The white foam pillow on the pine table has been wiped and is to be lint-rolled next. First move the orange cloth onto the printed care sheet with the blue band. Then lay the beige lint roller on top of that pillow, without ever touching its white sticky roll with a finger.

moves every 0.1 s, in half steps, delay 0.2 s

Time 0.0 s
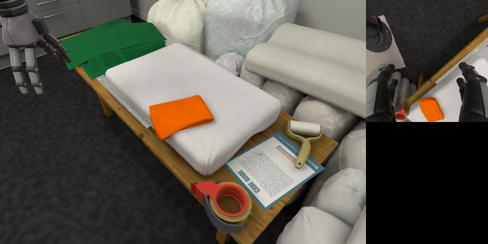C546 R411574370500600500508500600126t518426647i518574647m482574647r482426647e406512346

hold
R513500499500498500500
R534500499500496500500
R562500500500492500500
R585500498500490500500
R598500498500488500500
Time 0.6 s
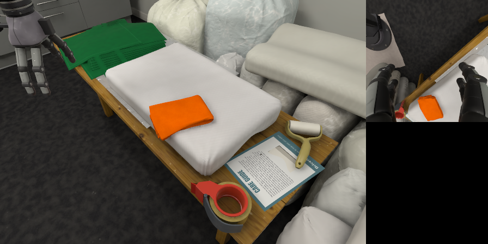C546 R421574370500600500504500600126t518426647i518574647m482574647r482426647e412512346

R603500498500488500500
R602500499500488500500
R598500498500488500500
R602500496500486500500
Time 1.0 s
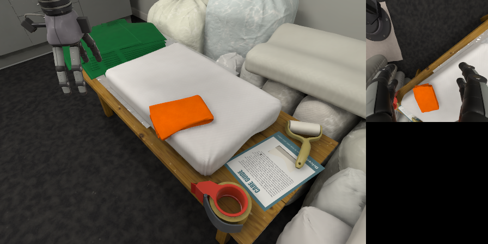C546 R443574370499600500495500600126t518426647i518574647m482574647r482426647e431512347

R601500498500488497500
R601500498500488497500
R599500499500488500500
R601500498500488500500
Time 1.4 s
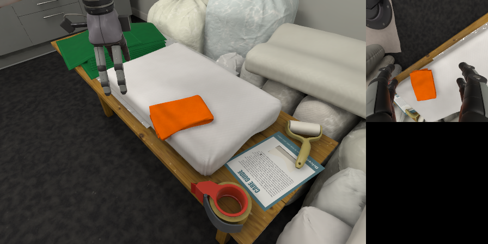C546 R465574369500600500485500599126t518426647i518574647m482574647r482426647e451512347

R601500498500488500500
R598500498500488500500
R591500499499488499500
R574500498500490497500
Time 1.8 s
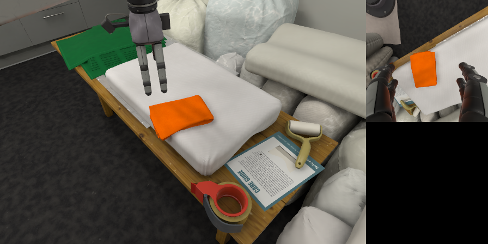C546 R487574369499600500476500597126t518426647i518574647m482574647r482426647e472512348

R552500498501494499500
R531500499
R511500501
R503500500
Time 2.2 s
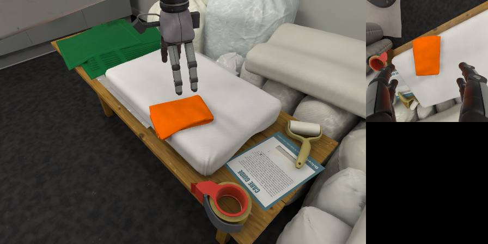C546 R497574369500600500472500596126t518426647i518574647m482574647r482426647e483512348

hold
hold
R500504500
R500516500e499516501
R500530500e499530501
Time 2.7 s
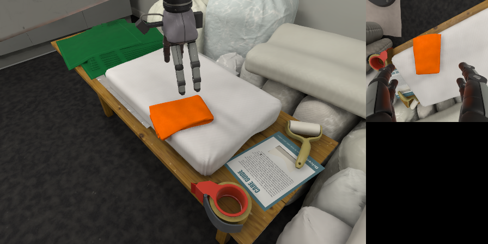C546 R497574369500600500472500596126t518426647i518574647m482574647r482426647e483513348

R500544500e499540501
R500556500e500544500
R500558500e500544500
R500558500e500544500
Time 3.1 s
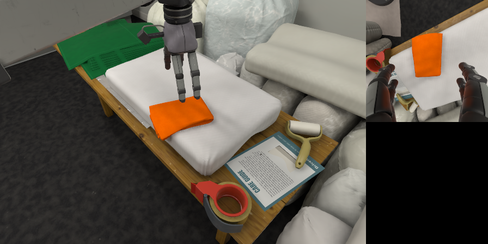C546 R497582369500600500472500596126t518426647i518574647m482574647r482426647e483520348

R500558500e499544501
R500556500e499544501
R500556500e499542501
R500558500e500544500
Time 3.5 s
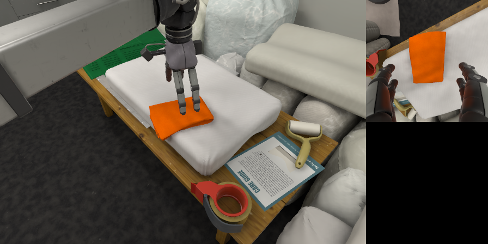C546 R497592369500600500472500596126t518426647i518574647m482574647r482426647e483530348

R500554500e500544500
R500542500e500542500
R500526500e500526500
hold
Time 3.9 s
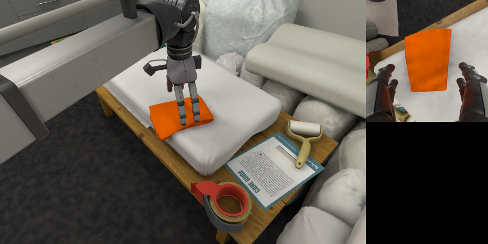C546 R497603369500600500472500596126t518426647i518574647m482574647r482426647e483540348

hold
hold
hold
R500502500
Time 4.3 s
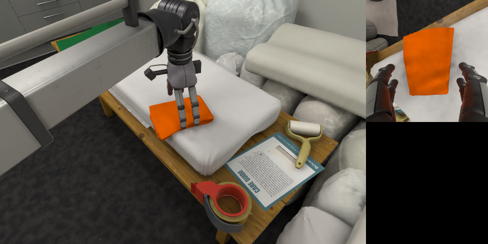C546 R497603369500600500472500596126t518426647i518574647m482574647r482426647e483541348

R500512500e500512500
R500526500e500526500
R500534500e500534500
R500532500e500532500
R500518500e500518500
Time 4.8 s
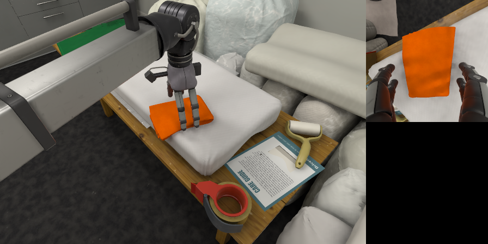C546 R497608369500600500472500596126t518426647i518574647m482574647r482426647e483546348

hold
hold
hold
hold
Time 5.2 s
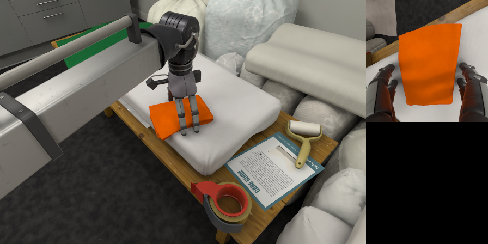C546 R497610369500600501472499596126t518426647i518574647m482574647r482426647e483548348

Rt500504500i500495500m500496500r500504500
Rt500510500i500490500m500490500r500510500
Rt500512500i500488500m500488500r500511500
Rt500510499i500488500m500489499r500511499
Rt500507500i500488501m500489500r500511500
Rt500505500i500487500m500488500r500511500
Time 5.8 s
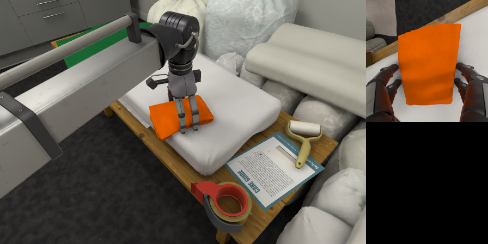C546 R497610369500600501472499596110t518438647i518564646m482563647r482437647e483548348

Rt500505500i500488500m500487500r500512500
Rt500506500i500488500m500488500r500511500
Rt500507500i500487500m500488500r500512500
Rt500508500i500487500m500488500r500512500
